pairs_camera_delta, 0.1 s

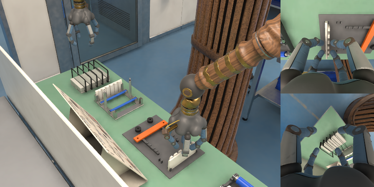R -300 -291 1573, 1 79 61, 63 47 -61, 99, tips 0 -59 179, 59 0 179, 0 59 179, -59 0 179. L 168 198 1112, 0 78 62, -99 -6 8, 38, tips 0 29 179, 28 0 179, 0 -28 179, -29 0 179. Base. Camera 928, 0 -79 -62

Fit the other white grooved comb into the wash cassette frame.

R: position x=+0 y=+0 z=+0 grip=+1 thumb thumb_x=+0 thumb_y=+0 thumb_z=+0 index index_x=+0 index_y=+0 index_z=+0 middle middle_x=+0 middle_y=+0 middle_z=+0 ring ring_x=+0 ring_y=+0 ring_z=+0 | L: position x=+1 y=+1 z=-1 rotation rx=-0.2 ry=+0.1 rz=-0.1 grip=+1 thumb thumb_x=+0 thumb_y=+0 thumb_z=+0 index index_x=+0 index_y=+0 index_z=+0 middle middle_x=+0 middle_y=+0 middle_z=+0 ring ring_x=+1 ring_y=+0 ring_z=+1 | base forward=+0 left=+0 turn_left=+0.0
